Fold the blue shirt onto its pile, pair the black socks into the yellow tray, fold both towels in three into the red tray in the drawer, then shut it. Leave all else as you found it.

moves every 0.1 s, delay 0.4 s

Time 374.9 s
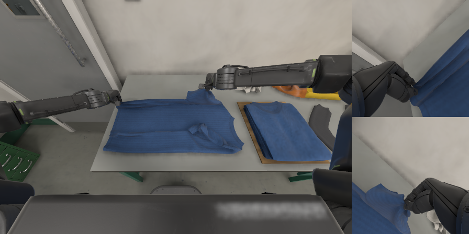C555 R541600365500598521500479598000t512532605i518541605m503538605r489538603l477540592e601534295 L420626367500598521500521402000t513474604i518461604m503461605r489461603l476460592e384554278 E500554

L501499519 B483500500
L500498519 B484500500
L500499518 B485500500
L501499518 B485500500
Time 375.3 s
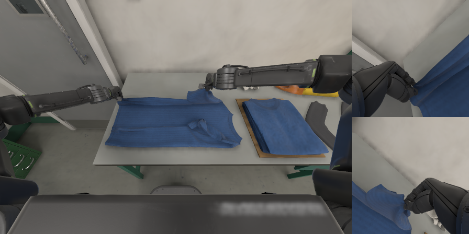C555 R541600365500598521500479598000t512532605i518541605m503538605r489538603l477540592e601534295 L420626374500598520500520402000t513474604i518461604m503461605r489461603l476460592e387554283 E500554

L501499517e515498516 B486500500
L501498516 B487500500
L500498514 B488500500
L500499513 B489500500
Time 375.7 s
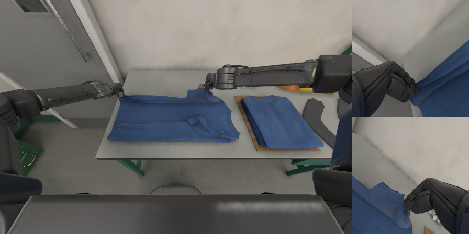C555 R541600365500598521500479598000t512532605i518541605m503538605r489538603l477540592e601534295 L420626381500598521500521402000t513474604i518461604m503461605r489461603l476460592e391554288 E500554

L500499511 B491500500
L500499509 B493500500
L500499508 B494500500
L500499506 B495500500
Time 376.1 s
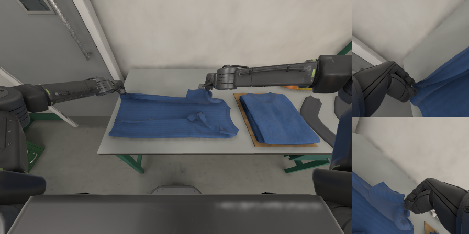C555 R541600365500598521500479598000t512532605i518541605m503538605r489538603l477540592e601534295 L420626387500598521500521402000t512474604i518461604m503461605r489461603l476460592e396553292 E500554

L501499503 B497500500
hold
hold
hold
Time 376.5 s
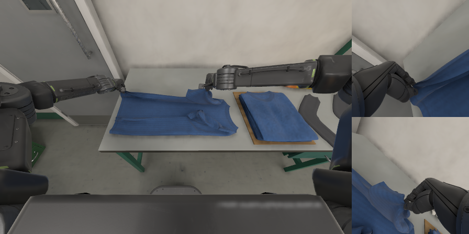C555 R541600365500598521500479598000t512532605i518541605m503538605r489538603l477540592e601534294 L420626390500598521500521402000t513474604i518461604m503461605r489461603l476460592e399553295 E500554

hold
hold
hold
R500502494501500500500 L501499496501500500500
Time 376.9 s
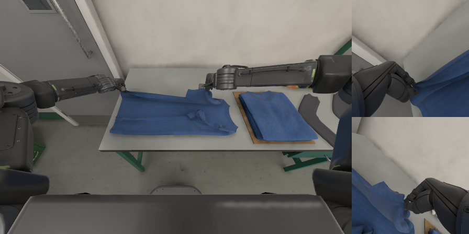C555 R541600365500598521500479598000t512532605i518541605m503538605r489538603l477540592e601534294 L420626391500598521500521402000t512474604i518461604m503461605r489461603l476460592e400553295 E500554

R500505488502500500500 L500500492502500500500
R501510480504500500500 L500500487504500500500
R501514474505500500500 L500500483505500500500
R500517472506500500500 L500499482506500500500
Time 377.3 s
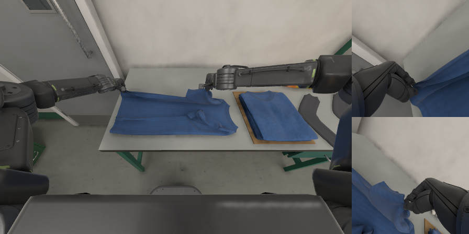C555 R541600365500598521500479598000t512532605i518541605m503538605r489538603l477540592e601534294 L420626391500598521500521402000t512474604i518461604m503461605r489461603l476460592e400553295 E500554

R500519472507500500500 L501500482507500500500
R500520474507500500500e506516498 L501500483507500500500
R500522476507500500500 L500500483507500500500
R500523478506499500500 L500501483506500500500
